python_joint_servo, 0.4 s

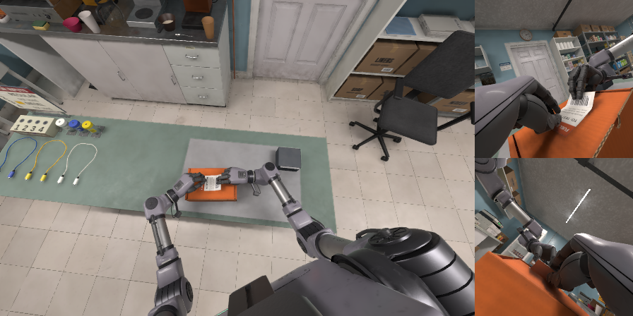R joints -4 2 84 104 -71 -105, 402 -15 109, 34 80 -50, 15 47 87, 0, tips 15 40 124, 21 51 125, 5 51 125, -12 43 56, -28 40 51. L joints 2 4 89 81 -72 -68, 439 57 103, 5 -69 -73, -46 63 -63, 0, tips 16 -41 123, 21 -56 125, 5 -57 125, -11 -40 66, -27 -38 59. Torso joints 662. Base. Camera 211 -23 869, 33 -15 -93, -41 -91 0
right.servo_j([-0.074, 0.037, 1.474, 1.807, -1.231, -1.836])
right.gripper.move(0.000)
right.move_thumb(0.015, 0.040, 0.124)
right.move_index(0.021, 0.051, 0.125)
right.move_middle(0.005, 0.051, 0.125)
right.move_ring(-0.012, 0.043, 0.056)
right.move_little(-0.028, 0.040, 0.051)
left.servo_j([0.038, 0.065, 1.549, 1.415, -1.249, -1.191])
left.gripper.move(0.000)
left.move_thumb(0.016, -0.041, 0.123)
left.move_index(0.021, -0.056, 0.125)
left.move_middle(0.005, -0.057, 0.125)
left.move_ring(-0.011, -0.040, 0.066)
left.move_little(-0.027, -0.038, 0.059)
torso.move(0.662)
base.move(0.000, 0.000, 0.000)

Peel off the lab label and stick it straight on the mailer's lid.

right.servo_j([-0.081, 0.035, 1.499, 1.798, -1.226, -1.817])
right.move_thumb(0.015, 0.038, 0.124)
right.move_index(0.021, 0.053, 0.125)
right.move_middle(0.005, 0.053, 0.125)
right.move_ring(-0.012, 0.042, 0.056)
right.move_little(-0.027, 0.040, 0.051)
left.servo_j([0.038, 0.062, 1.544, 1.412, -1.249, -1.194])
left.gripper.move(0.011)
left.move_thumb(0.013, -0.030, 0.126)
left.move_index(0.021, -0.057, 0.125)
left.move_middle(0.005, -0.057, 0.126)
left.move_ring(-0.011, -0.040, 0.065)
